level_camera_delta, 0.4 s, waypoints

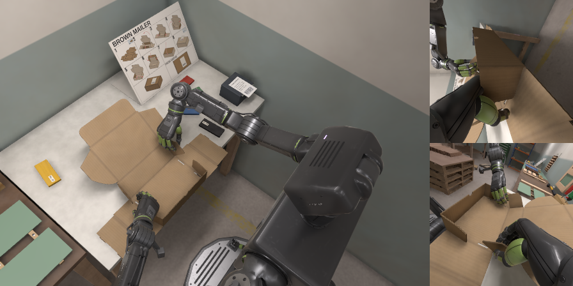R -29 1011 641, 22 96 -17, -61 0 -79, 10, tips 15 32 124, 21 58 125, 4 57 126, -12 60 121, -28 58 109. L -139 1063 399, -55 75 37, -58 -2 -81, 24, tips 15 -27 124, 21 -66 125, 4 -66 126, -12 -67 122, -27 -69 109. Base. Camera 1883, 11 83 55, 99 -13 0

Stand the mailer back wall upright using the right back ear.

R501500498502500502490t499506500i500492500m500493500r500493500l500495500 L501506500499500500505t500500500i502489502m500500500r500500500l500500500 B500500500
